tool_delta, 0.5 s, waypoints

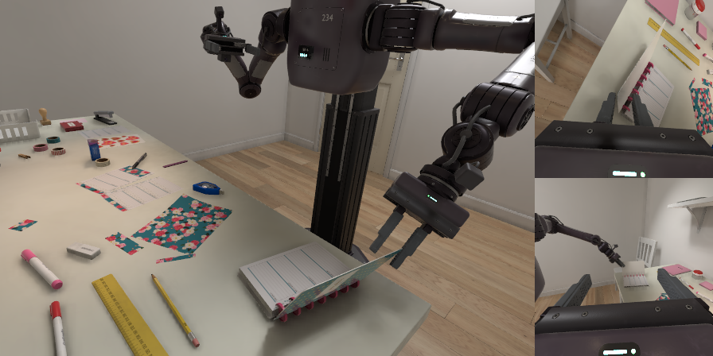R -82 41 917, 45 7 -89, -89 -6 -46, 110. L 205 305 394, -56 76 -32, -79 -39 47, 27. Camera 403, 2 42 91, 100 -5 0

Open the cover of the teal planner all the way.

R500500500500500500500 L506452530500500447500
